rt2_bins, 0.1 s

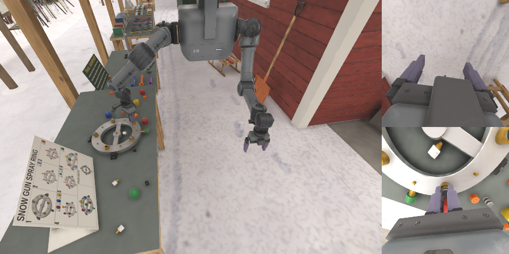R 237 -515 63, 0 0 -100, -74 -68 0, 15. L 542 206 48, 0 0 -100, 0 -100 0, 94. Base. Camera 1157 -175 832, -73 4 -69, 8 100 -3

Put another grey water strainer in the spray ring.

0 128 128 128 128 128 128 163 128 128 128 128 128 128 0 128 128 128
